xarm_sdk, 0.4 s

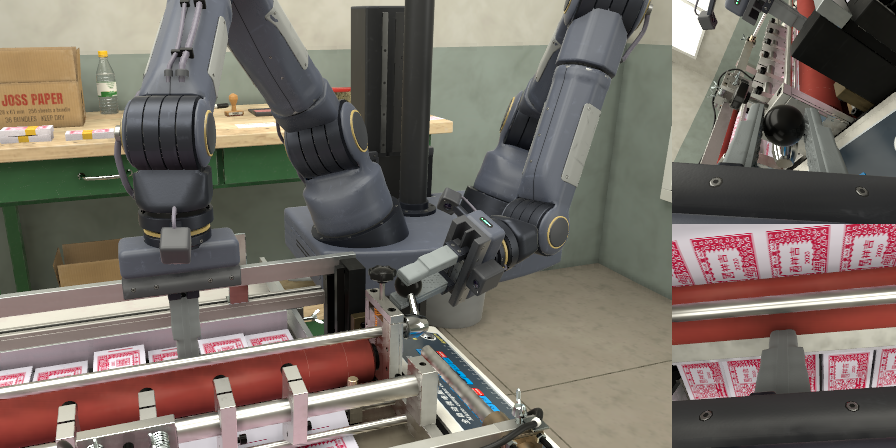R 436 -471 103, 0 0 -100, 0 -100 0, 0. L 429 -223 135, 29 -95 -13, -44 -1 -90, 31. Camera 1033 -507 427, -90 30 -31, 32 95 -1
right.set_servo_cartesian([435.9, -471.0, 103.0, 179.9, -0.3, -0.1])
right.set_gripper_position(0)
left.set_servo_cartesian([428.7, -223.0, 134.7, -98.2, -24.9, -159.8])
left.set_gripper_position(240)

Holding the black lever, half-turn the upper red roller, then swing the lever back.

right.set_servo_cartesian([425.0, -471.6, 78.6, 180.0, 0.0, -0.1])
left.set_servo_cartesian([425.2, -223.6, 131.0, -98.7, -24.5, -160.0])
left.set_gripper_position(5)
